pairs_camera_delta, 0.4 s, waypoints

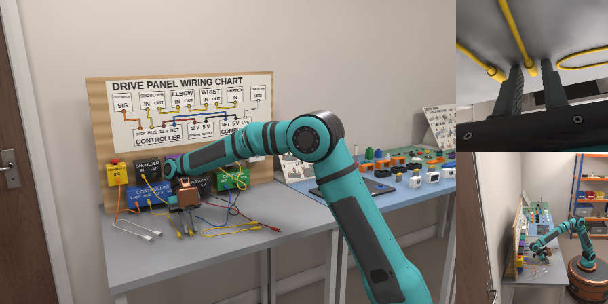R -128 263 1036, 27 88 -40, 93 -13 35, 22. Camera 517, -4 -97 -24

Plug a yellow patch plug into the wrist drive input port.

position x=+0 y=+1 z=+0 grip=-22
